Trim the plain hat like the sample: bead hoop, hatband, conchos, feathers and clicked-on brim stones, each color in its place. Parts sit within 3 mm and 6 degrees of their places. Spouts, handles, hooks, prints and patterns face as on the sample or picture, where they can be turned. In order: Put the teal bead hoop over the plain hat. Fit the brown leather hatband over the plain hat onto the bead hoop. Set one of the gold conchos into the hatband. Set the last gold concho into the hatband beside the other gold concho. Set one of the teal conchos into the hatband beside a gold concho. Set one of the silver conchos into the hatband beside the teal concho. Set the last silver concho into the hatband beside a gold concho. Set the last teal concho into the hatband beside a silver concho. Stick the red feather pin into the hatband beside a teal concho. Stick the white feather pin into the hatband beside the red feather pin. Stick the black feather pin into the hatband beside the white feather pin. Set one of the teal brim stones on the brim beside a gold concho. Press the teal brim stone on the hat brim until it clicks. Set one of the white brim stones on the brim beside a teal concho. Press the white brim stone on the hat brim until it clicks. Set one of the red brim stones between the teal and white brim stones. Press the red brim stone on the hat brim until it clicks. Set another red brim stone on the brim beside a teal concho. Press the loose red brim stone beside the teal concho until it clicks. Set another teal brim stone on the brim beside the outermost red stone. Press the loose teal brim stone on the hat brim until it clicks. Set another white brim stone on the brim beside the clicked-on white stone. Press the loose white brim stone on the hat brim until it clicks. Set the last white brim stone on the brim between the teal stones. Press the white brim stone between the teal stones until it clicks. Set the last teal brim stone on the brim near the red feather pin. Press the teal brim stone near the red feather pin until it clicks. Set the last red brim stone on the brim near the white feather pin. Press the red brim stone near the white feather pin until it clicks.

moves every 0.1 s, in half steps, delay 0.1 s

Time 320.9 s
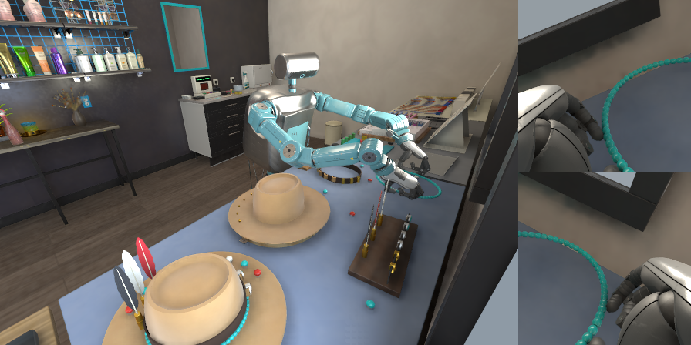C527 R619619424522593530577502437020t517522606i517571607m507544574e531590464 L649618462475593473423498564019t516477606i517429608m506457574e636578564

R513446540498506499500i500498500 L510448520497508500500
R515434549498508499500i500498500 L515434527498508499500
R518424556500510497500t502501500e505486496 L519426535498510499500
R519426567500512497500i500498500 L523424543498514499500i500500501
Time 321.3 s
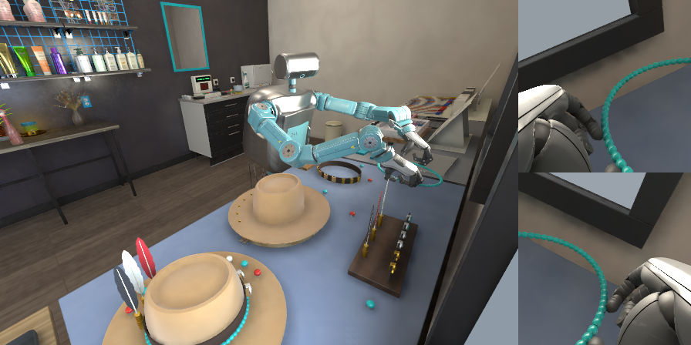C527 R621608431524593528574501433020t518522607i517571607m507544574e531590464 L652609467474593473426499567020t518477606i517429607m506457574e641574569

R522432577498512499500 L528434549498516499500
R525448589498514499500t502501500 L535448557497518498500e531480551
R528462599497518498500 L539462565497520498500t503500500e531486559
R528478605497520498500t501501500 L541478569497520498500t502500500i500499500
